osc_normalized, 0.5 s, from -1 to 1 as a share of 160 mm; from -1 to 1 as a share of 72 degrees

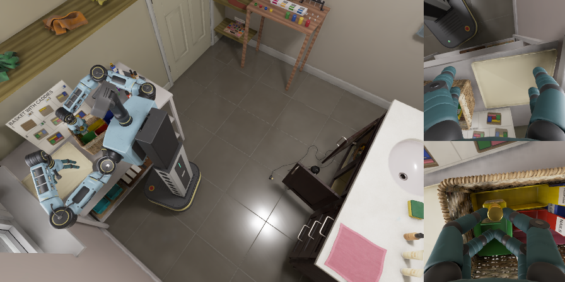R 497 17 918, 15 -9 -98, -52 -85 0, 16, tips 19 -15 131, 19 18 131, -19 6 127, -19 -6 127. L 346 315 1022, 4 -3 -100, 50 87 0, 112, tips 19 66 131, 19 -66 131, -19 -66 131, -19 66 131. Base. Camera -588 424 2210, 17 -41 -90, -94 -33 -3

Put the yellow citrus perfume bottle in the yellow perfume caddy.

[0.003, 0.000, -0.262, 0.000, 0.000, 0.000, 0.95, 0.000, -0.076, 0.030, 0.000, 0.125, 0.053, 0.000, 0.053, 0.025, 0.000, -0.052, 0.022, 0.000, 0.000, 0.000, 0.000, 0.000, 0.000, -1.00, 0.000, 0.000, 0.000, 0.000, 0.000, 0.000, 0.000, 0.000, 0.000, 0.000, 0.000, 0.000, 0.000, 0.000, 0.000]
